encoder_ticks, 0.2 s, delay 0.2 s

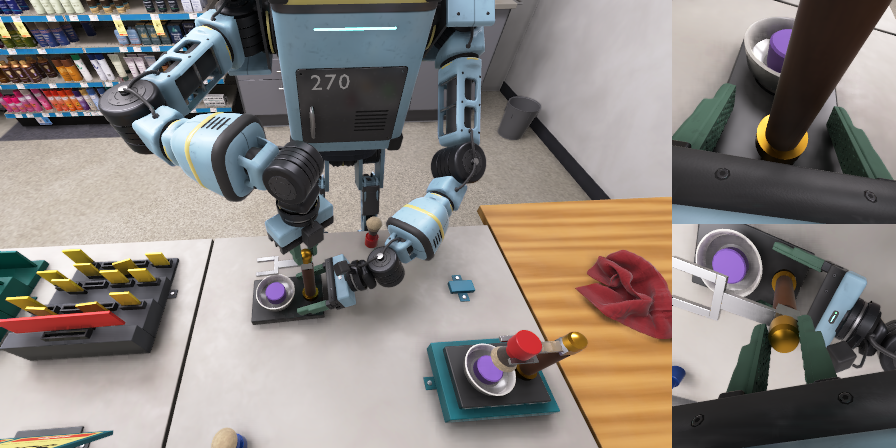R joints 92 30 -86 94 -97 90 -152, 477 -126 994, 0 0 -100, -59 81 0, 25. L joints 57 4 -71 53 -63 39 -85, 479 -143 834, 3 -92 -40, -100 -4 0, 80. Torso joints 504. Base. Camera 816 -91 1491, -64 5 -77, 7 100 0
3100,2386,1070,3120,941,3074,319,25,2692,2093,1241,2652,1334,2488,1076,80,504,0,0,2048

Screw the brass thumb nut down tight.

3099,2384,1071,3119,937,3074,656,18,2694,2090,1230,2639,1323,2485,1079,80,503,0,0,2048
